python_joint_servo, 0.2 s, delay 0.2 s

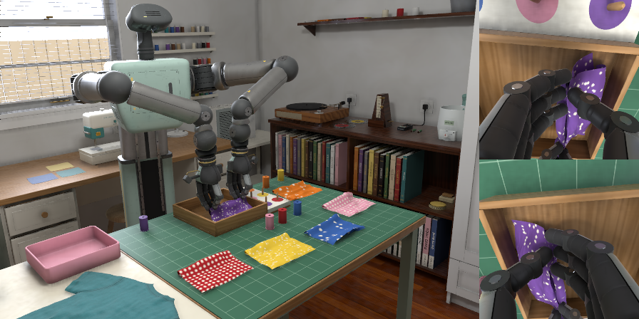R joints 97 -1 -114 90 -63 7 -14, 465 72 76, -1 5 -100, -97 -26 0, 0, tips 0 -17 143, 23 -5 144, 0 1 147, -23 -5 144. L joints 102 44 -122 122 -61 -6 0, 428 199 75, 2 -6 -100, 96 27 0, 0, tips 0 19 143, 23 4 144, 0 1 146, -23 5 144. Torso joints 754. Base. Camera 1768 -462 624, -86 43 -27, 45 89 -4
right.servo_j([1.689, -0.016, -1.987, 1.576, -1.103, 0.125, -0.237])
right.gripper.move(0.000)
right.move_thumb(0.000, -0.017, 0.143)
right.move_index(0.023, -0.005, 0.144)
right.move_middle(0.000, 0.001, 0.147)
right.move_ring(-0.023, -0.005, 0.144)
left.servo_j([1.778, 0.769, -2.136, 2.131, -1.071, -0.097, -0.006])
left.gripper.move(0.000)
left.move_thumb(0.000, 0.019, 0.143)
left.move_index(0.023, 0.004, 0.144)
left.move_middle(0.000, 0.001, 0.146)
left.move_ring(-0.023, 0.005, 0.144)
torso.move(0.754)
base.move(0.000, 0.000, 0.000)

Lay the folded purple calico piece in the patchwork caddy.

right.servo_j([1.648, 0.003, -1.994, 1.647, -1.094, 0.053, -0.195])
right.move_thumb(0.000, -0.012, 0.141)
right.move_middle(0.000, -0.005, 0.144)
left.servo_j([1.727, 0.761, -2.150, 2.175, -1.048, -0.175, 0.033])
left.move_thumb(0.000, 0.016, 0.142)
left.move_middle(0.000, 0.006, 0.144)
torso.move(0.755)
